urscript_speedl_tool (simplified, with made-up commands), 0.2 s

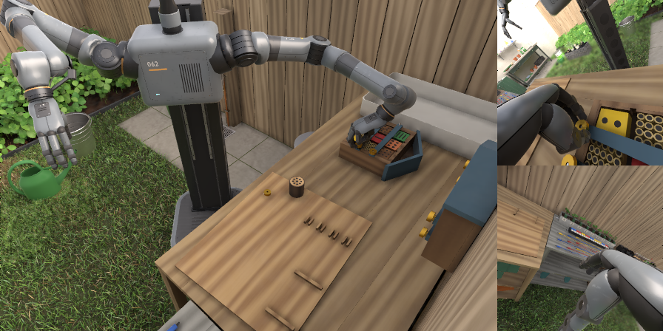R -518 592 728, 1 100 0, 37 -1 -93, 96, tips 17 -13 122, 29 106 123, 6 107 125, -18 107 121. L 360 847 1003, -1 100 1, 100 1 10, 16, tips 17 -30 123, 25 -62 124, 6 -62 125, -14 -43 56. Base. Camera 946, -4 68 73, 100 5 0

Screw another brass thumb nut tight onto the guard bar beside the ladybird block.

right: speedl(in_tool([0.000, 0.000, 0.000, 0.00, 0.00, 0.00]), a=5)
right: rq_move(0)
right: set_thumb([0.000, 0.000, 0.000])
right: set_index([0.000, 0.000, 0.000])
right: set_middle([0.000, 0.000, 0.000])
right: set_ring([0.000, 0.000, 0.000])
left: speedl(in_tool([0.000, -0.001, -0.005, 0.01, -0.01, -0.11]), a=5)
left: rq_move(216)
left: set_thumb([-0.001, 0.078, 0.025])
left: set_index([0.003, -0.033, 0.012])
left: set_middle([0.000, -0.044, 0.018])
left: set_ring([0.000, 0.000, 0.000])
set_base([0.000, 0.000, 0.00])
